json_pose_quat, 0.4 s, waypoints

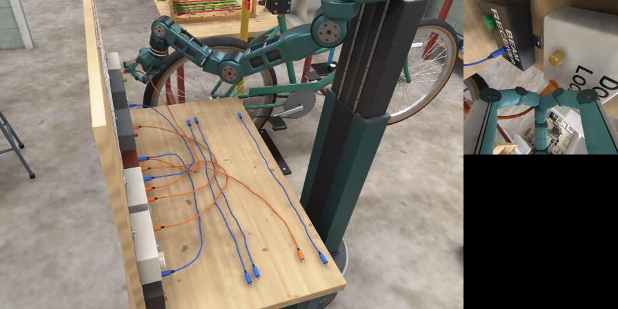R 594 -438 213, 59 -56 -58, 32 -50 81, 1, tips 0 -10 136, 5 3 133, -9 5 136. Base. Camera 796 859 938, -33 -67 -66, -91 41 5
{"arm": {"position": [0.594, -0.438, 0.213], "rotation": [0.407, 0.840, 0.293, 0.208], "gripper": 0.001, "thumb": [0.000, -0.010, 0.136], "index": [0.005, 0.003, 0.133], "middle": [-0.009, 0.005, 0.136]}, "base": [0.000, 0.000, 0.000]}

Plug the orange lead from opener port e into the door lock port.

{"arm": {"position": [0.610, -0.440, 0.213], "rotation": [0.408, 0.838, 0.294, 0.210], "gripper": 0.000, "thumb": [0.000, 0.000, 0.130], "index": [-0.002, -0.001, 0.128], "middle": [0.004, -0.002, 0.126]}}
